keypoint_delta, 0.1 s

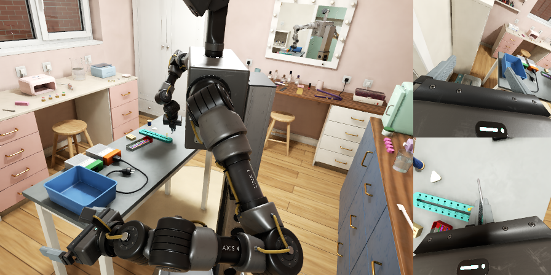R -150 736 1483, 1 87 50, 100 -1 -1, 5. L -279 497 434, -87 31 38, 37 -9 93, 110. Base. Camera 811, 4 46 88, 100 -8 0

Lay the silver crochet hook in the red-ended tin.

R493495504483504487473505494 L500500500500500500500500500 B500500500
